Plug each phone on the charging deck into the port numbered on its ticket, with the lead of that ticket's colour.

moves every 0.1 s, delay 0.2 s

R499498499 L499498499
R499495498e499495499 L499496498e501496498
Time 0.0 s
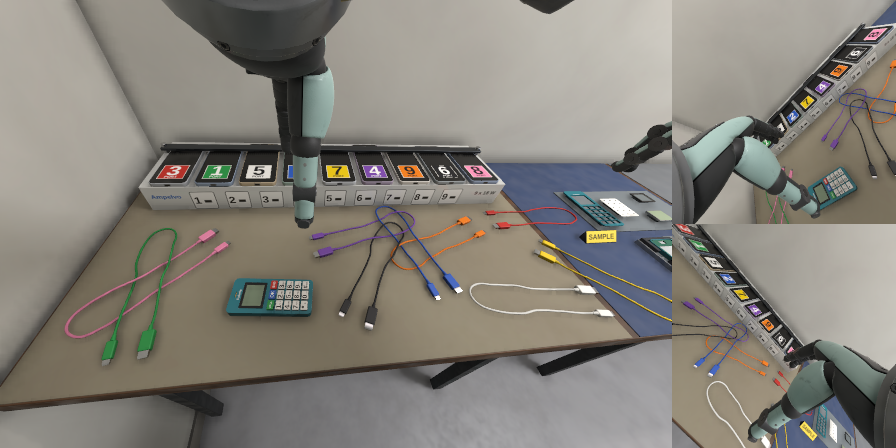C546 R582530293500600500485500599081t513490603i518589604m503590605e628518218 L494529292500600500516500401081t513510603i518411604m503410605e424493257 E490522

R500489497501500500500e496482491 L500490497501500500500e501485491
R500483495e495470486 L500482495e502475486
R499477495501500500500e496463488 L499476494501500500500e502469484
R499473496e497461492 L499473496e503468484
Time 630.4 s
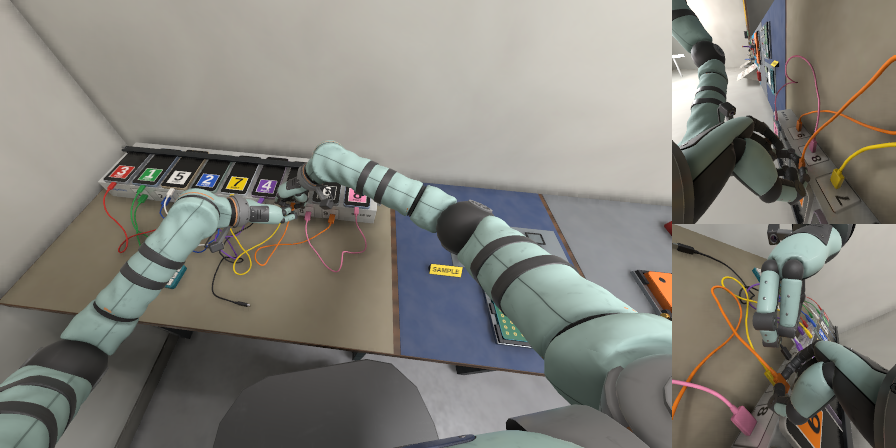C555 R474628354497599512400496504002t515529590i515549591m505538553e557583306 L469619343512569571401505512018t514482591i514439592m505463562e403605256 E491546

R501498500500506500500 L503501503
R501498500500486500500
R501498500500489500500 L502499500
R501498500500500500500
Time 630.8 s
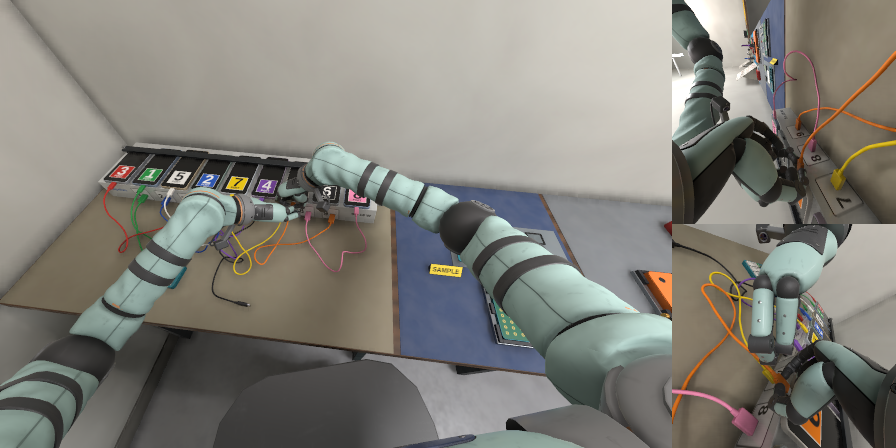C555 R474628354498599512401496512002t515529590i515549592m505538553e558583306 L470621345512569571401505512018t514482591i514439592m505463562e405606258 E491546

R501498500500503500500
R501498500501502500500 L500498499
hold
R501499500500500500500
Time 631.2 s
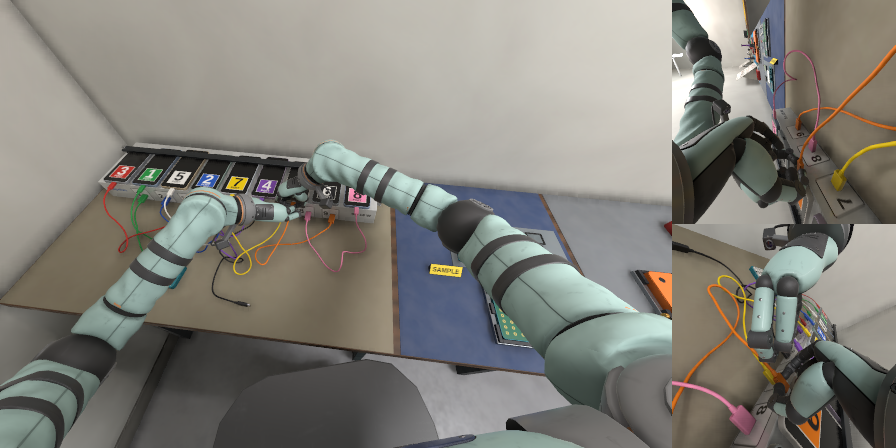C555 R474628354497599511400496509002t515529590i515549591m505538553e557583306 L471621345512569571401505512018t514482591i514439592m505463562e405606258 E491546

hold
hold
hold
hold
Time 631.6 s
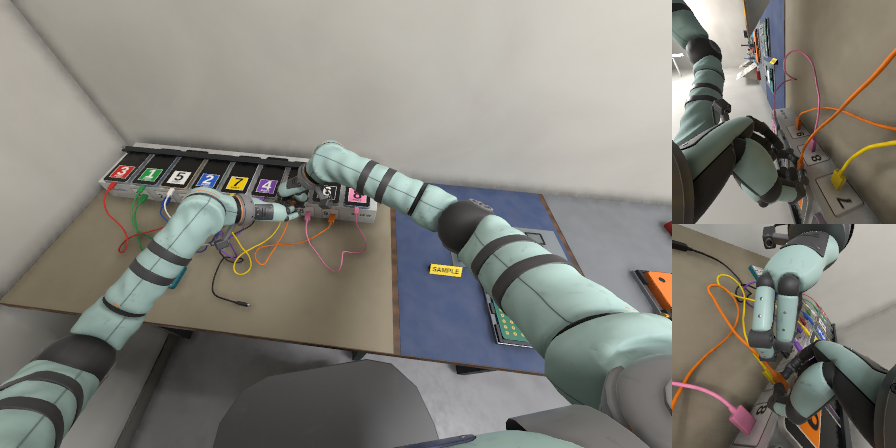C555 R474628354497599512400496509002t516529590i515549591m505538553e557583306 L471621345512569571401505512018t514482591i514439592m505463562e405606258 E491546

hold
L502499500
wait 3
Rt500511494i502490494 L503503502t501495500i501505500
Rt500513493i502488493 L506507506
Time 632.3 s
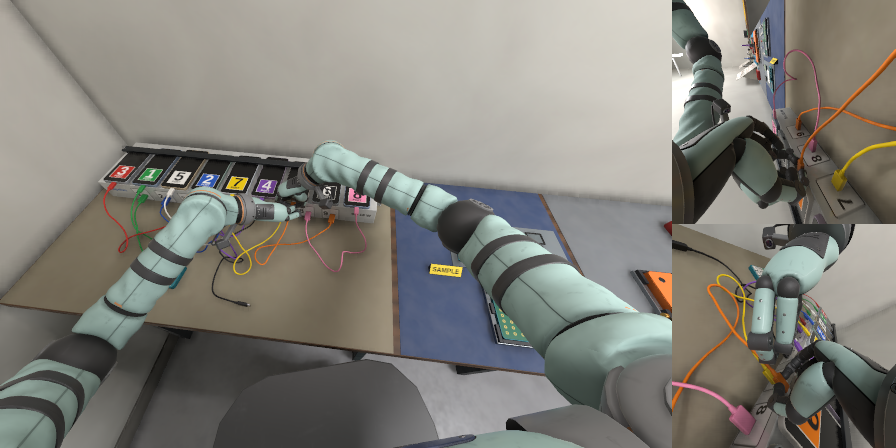C555 R474628354497599512400496509002t516529590i515549591m505538553e557583306 L471621345512569571401505512018t514482591i514439592m505463562e406606259 E491546

Rt500514492i503487492 L508509509t500495500i500505500
L508510509i501505500
L505509507i501505500
L502506505t500499500i501505500
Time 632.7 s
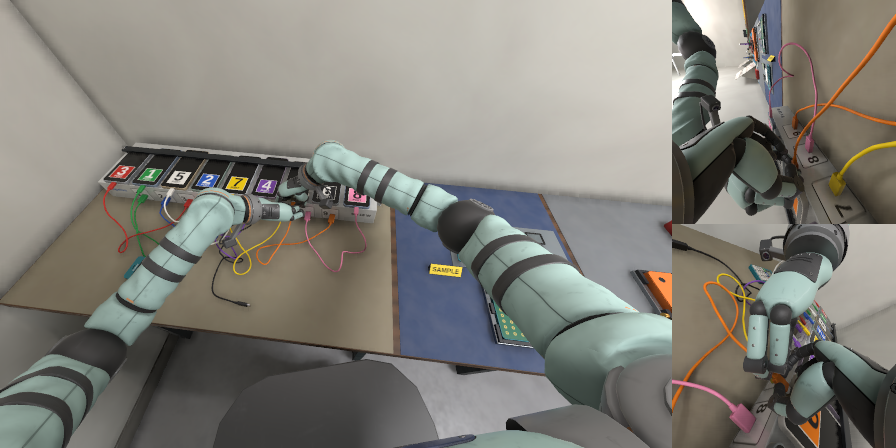C555 R474628354497599512400496509002t515529590i517549591m505538553e557583306 L473625348512569571401505512011t515477591i514444592m505463562e408606260 E491546

L500503502t500498500i500505500
L500500500t500497500i500505500
Lt500497500
R501499499 Lt500496500
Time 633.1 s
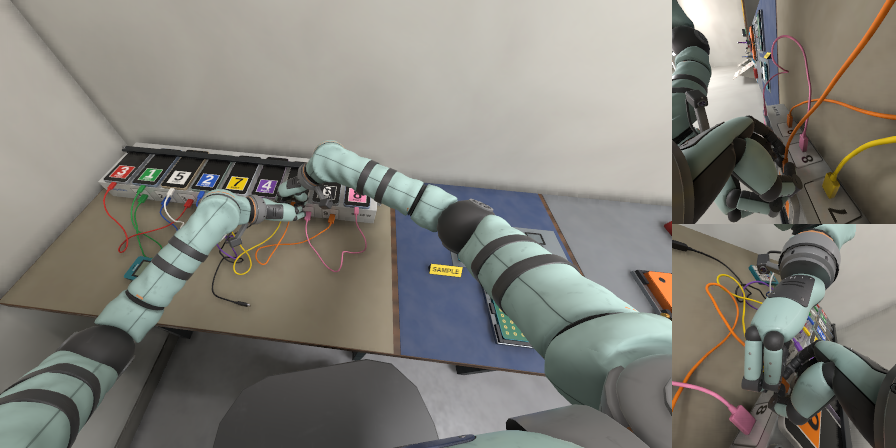C555 R474628354497599512400496509002t515529590i515549592m505538553e557583306 L474627350512569571401505512006t514475591i515450592m505463562e411607261 E491546

hold
Lt500496500
Lt500500499i500502499
Lt501496497i501506497m500500499
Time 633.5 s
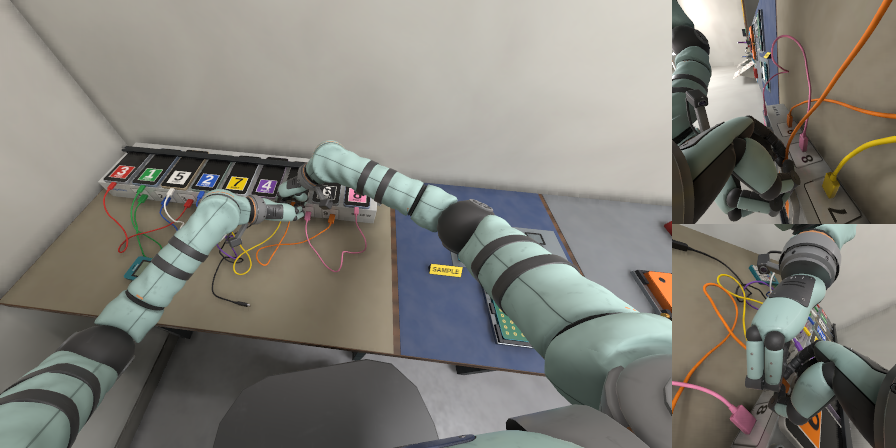C555 R474628354497599512400496509002t514529590i515549592m505538553e557583306 L474627350512569571401505512001t514471591i515453592m505463562e411607261 E491546

Lt500500499i500501499m500500501
L501498500t501495498i501505498m500500499
L501498502t500499501i500498501m500500501
L501499505i500498501
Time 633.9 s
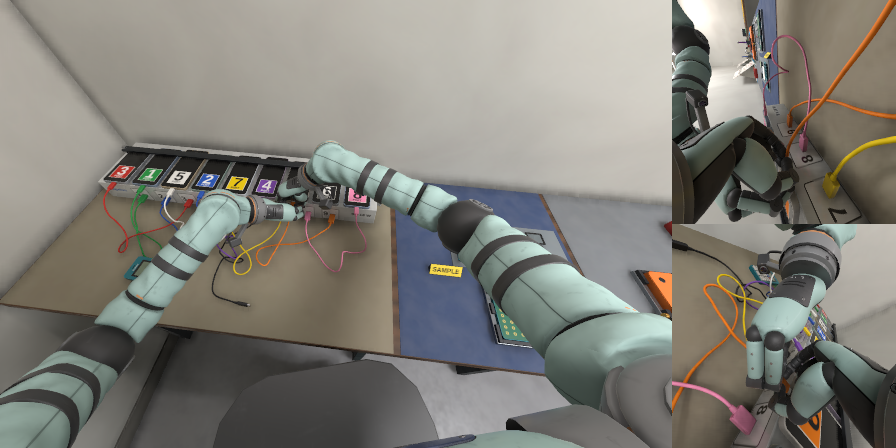C555 R474628354497599512400496509002t514529590i515549592m505538553e557583306 L474627350512569571401505512000t515469589i516454591m505463562e411607261 E491546

R501498501 L500499507t499499501i499497501
R501498502 L500499508t499500502
R502498503500501500500 L500499509t498500502
R502499503 L500499510t499501501
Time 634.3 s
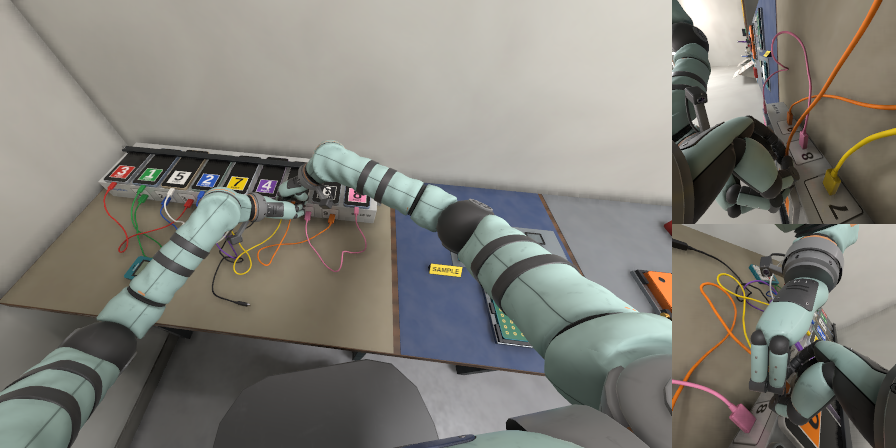C555 R474628355497599512400496509002t514529590i515549592m505538553e557583307 L474627352512569571401505512000t516468590i516452591m505463563e411606263 E491546

R502499503500501500500 L500500509501499501500t499497499i501504499m500500498
R502499504 L501500509t499492496i501508497m500500497
Lt500488494i502512495
Lm500500497
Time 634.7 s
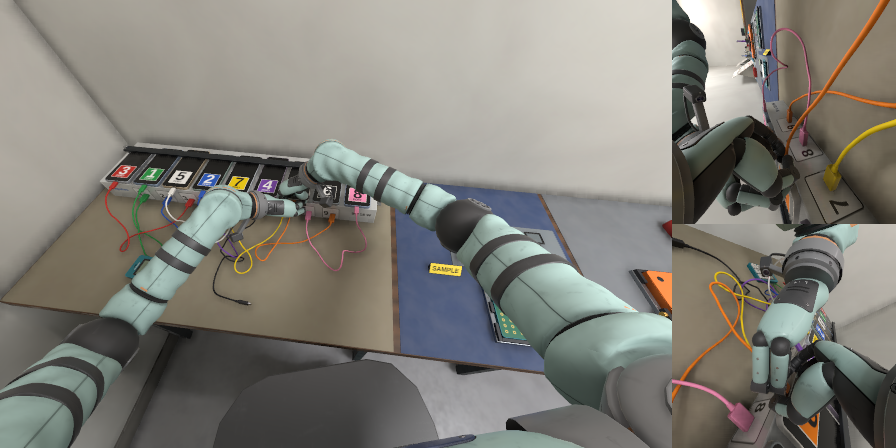C554 R475628357498599512401497510002t514529590i515549592m505538553e557583308 L474627354511569572401504512000t517467589i516452590m505463562e412606265 E491546

Lt500488493m500500497
hold
R502499500
R501499499 Lm500500497
R501499499t502513493 L501500505499500500500
R501499499 L501499502
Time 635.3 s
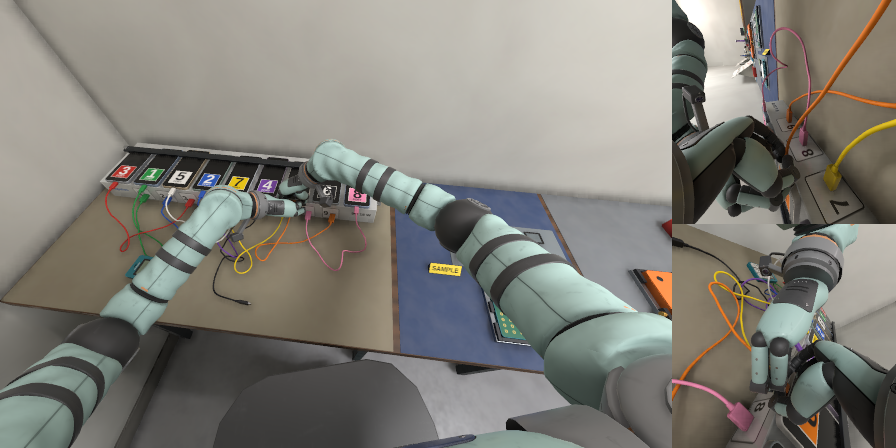C554 R475628357498599512401497510002t514529590i515550592m505538553e557583308 L474627354511569572401504512000t517468589i516453589m505463557e412606265 E491546

Lm500500498
L502499502500500499500
R501499499
Lt500488494i502510495m500499499
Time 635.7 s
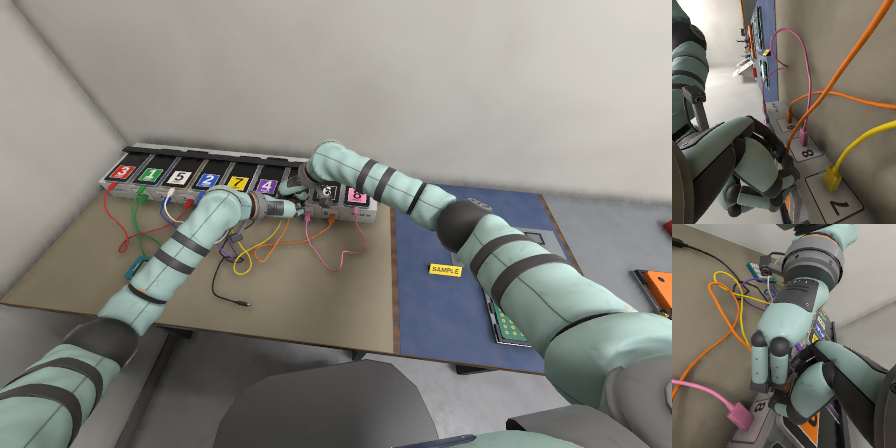C555 R474628356498599512401497511002t515529590i515549592m505538553e557583307 L474627353512569571401504512000t517468590i516453590m506463555e412606264 E491546

Lt500489494i502509495
L501499502t499494497i501504498m500500501
L501499500t498505501i499494501m500501506
L500498500t497513500i498487501m500500507
L501497499t497515501i498485501m500499506
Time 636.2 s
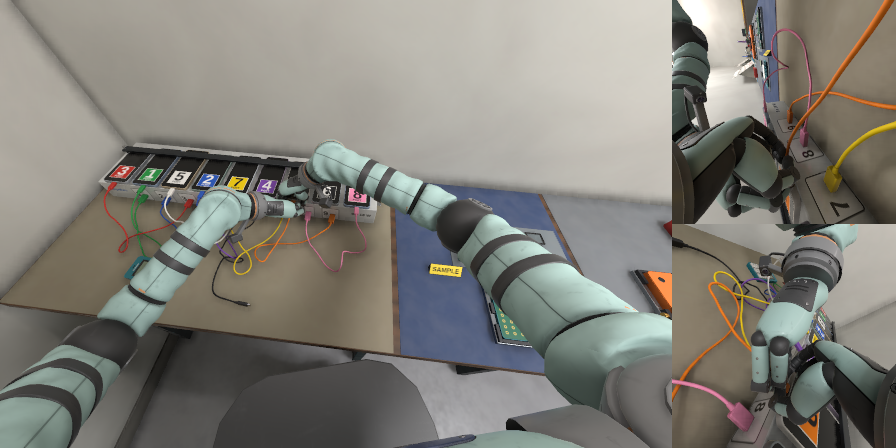C555 R474628356498599512401497511002t514529590i515549592m505538553e557583307 L474627353512569571401505512000t517468590i516453590m506463554e412606264 E491546

L501496496t497515501i498487501m500500505e502502499
L501494492t499506500i499495500e500502497
R501498498500500499500 L498489487t500501500i500499500e494500494
Ri503486490 L494486484i500501500e489499492
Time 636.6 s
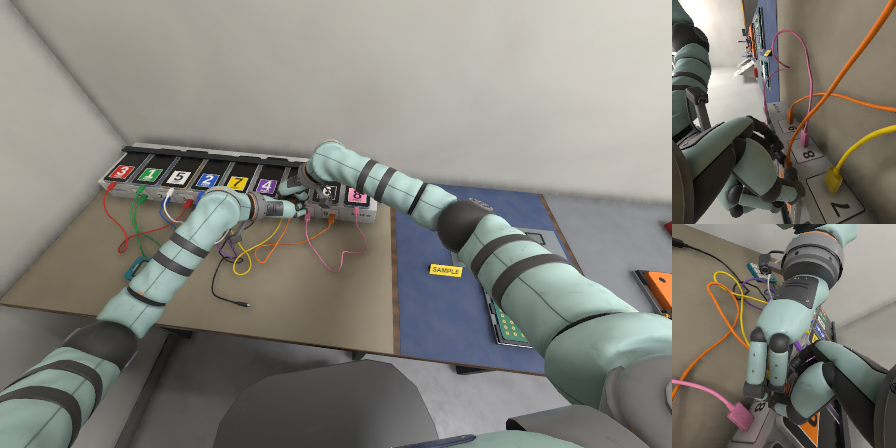C555 R474628355498599512401496510002t515529590i515549592m505538553e557582306 L474626351512569571401505512020t514483591i514438591m506463561e411606262 E491546

L493486485e489499493
L494489488
L497493493
hold
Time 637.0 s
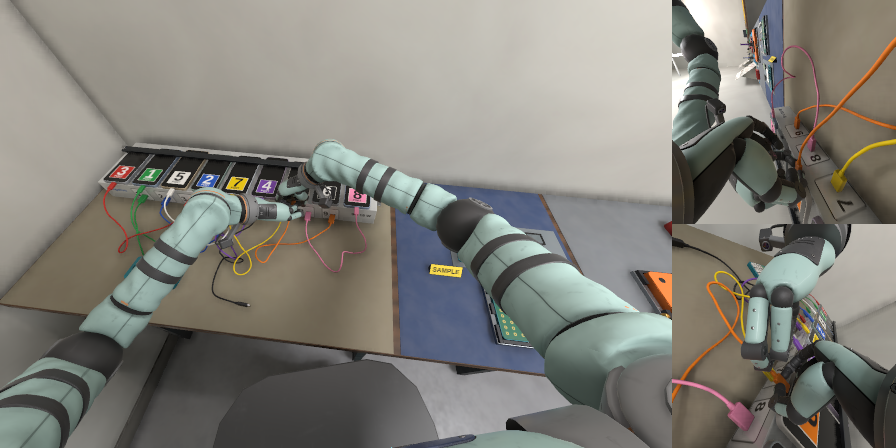C555 R475628355499599512401498511002t514529590i516549592m505538553e557582306 L472622346512569571401505512019t514483591i514439591m506463563e407606259 E491546

hold
hold
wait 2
Rt501507497i501493496 L500496497t500496500i500504500
Rt500501500i500499500 L500494494t500497499i500503499m500500499
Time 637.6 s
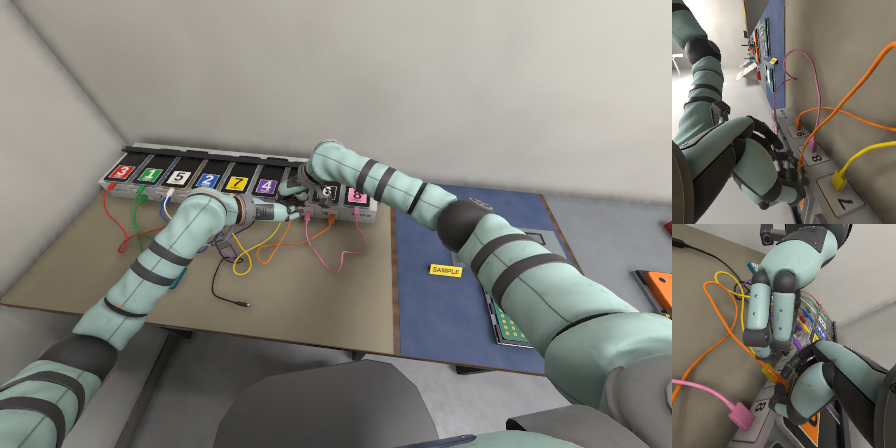C555 R474628355499599512401497510002t514529590i516549592m505538553e557582306 L471621345512569571401505512019t514482591i514439591m506463563e406606258 E491546

Rt500499500i500501500 L499491489t500499500i500501500m499500500
R501499499t500498500i500502500 L497487483t500500499i500501500
Rt500497500i500503500 L493484474t500495498i501506498m500500498
R501498499t500497500i500503500 L490484466t500498500i500501500m501500500
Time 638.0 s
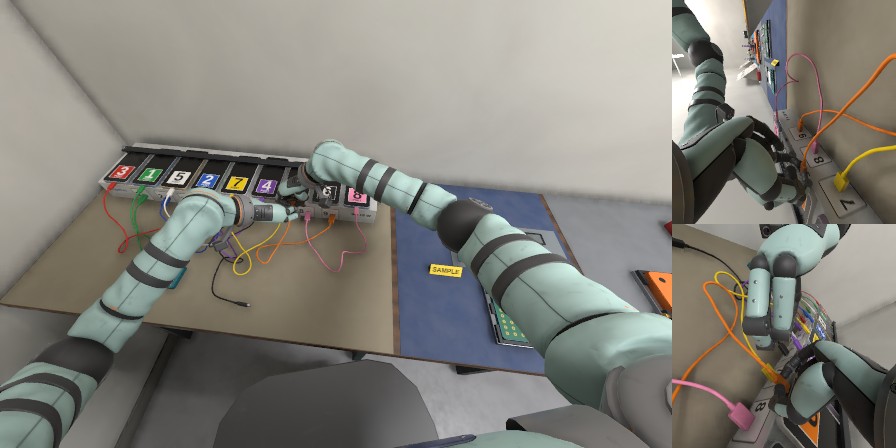C555 R474628355499599512401497510003t514528591i516550592m505538553e557582306 L471619342512569571401505512015t514480590i514442591m505463562e404606257 E491546

R501496498t500494500i499507500m500499504 L489486463t501496499i501505499m500500499e481499477
R500494498m500499506 L490488464t500501502i499499502m500500501e483499476
R500490496i498504500m500499507 L492491472t500498500i500503500e487497481
R500486492m500500505 L495494481t500501501i500498501e491497488
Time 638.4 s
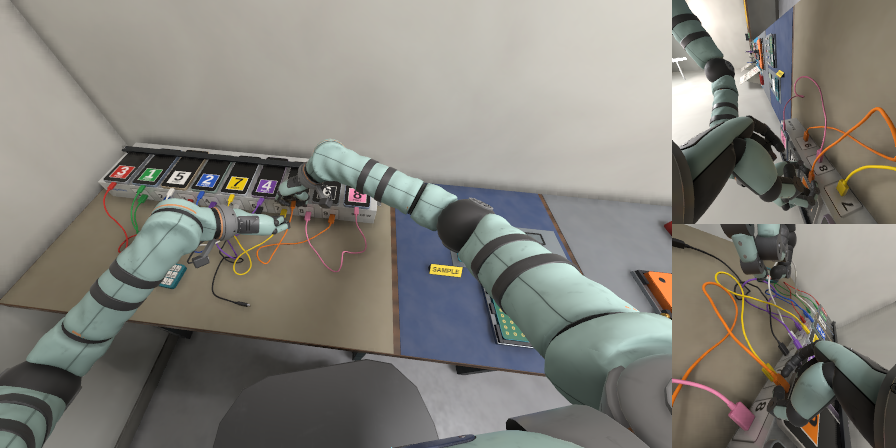C555 R475627355499599512401497510008t514525591i516554592m505537553e557582306 L466612329512569571401505512011t514477589i515444590m505464561e396605249 E491546

R500482485m500500504 L498496490e496498495
R501479478500499500500 Le499500500
R506476473501499500500
R513476471503499499500
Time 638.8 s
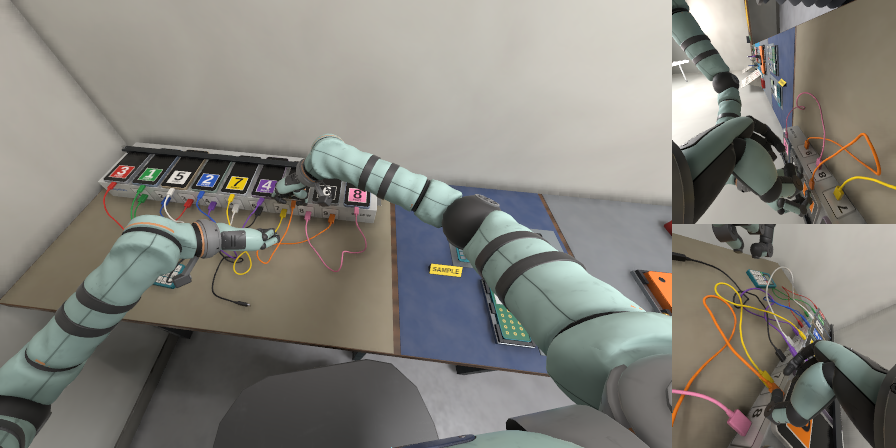C555 R474622352499599512401497511013t514521591i514558592m505536561e560581307 L464610321512569571401505512010t514477590i515444591m505464562e392604242 E491546

R524475475505499499500
R535475480507499499500
R543474485508498499500
R548474488509498498500
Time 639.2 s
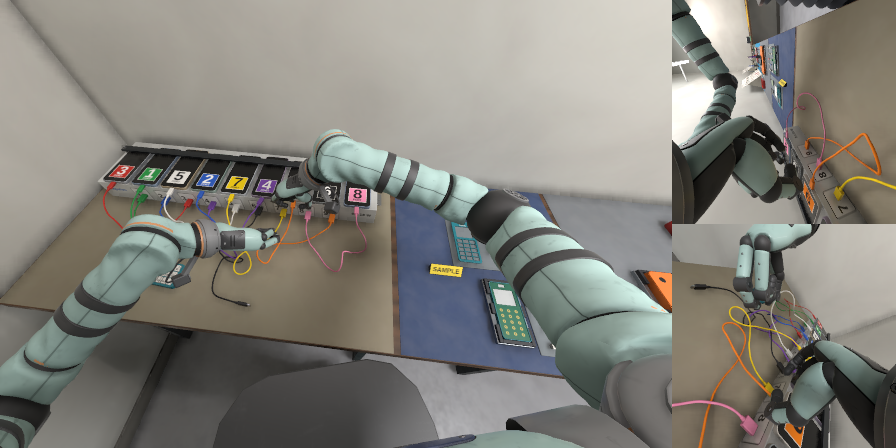C555 R480612340500599517400498509013t514521591i514558592m505536562e571578307 L464610321512569571401505512011t514477590i515443591m505463562e392604242 E491546

R551475489509498498500
R550475489509498499500
R544477490509498499500
R537481492507498498500
